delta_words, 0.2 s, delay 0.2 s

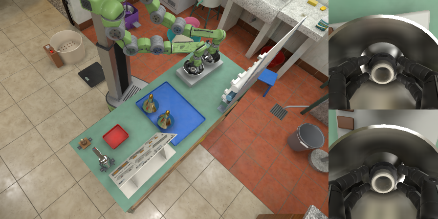R 341 1284 1048, 0 100 0, 76 0 -65, 52, tips 19 -34 146, 18 34 146, -18 34 146, -18 -34 146. L 494 1284 1180, 0 100 0, 85 0 53, 52, tips 19 34 146, 18 -34 146, -18 -35 147, -18 34 146. Base. Camera 1356, 8 88 47, 100 -9 0

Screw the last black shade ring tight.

R right 1 ccw 54 open 1t500500500i500500501m500500500r500500500 L right 0 ccw 54 open 1t500500500i500500500m500500500r500500500 B500500500
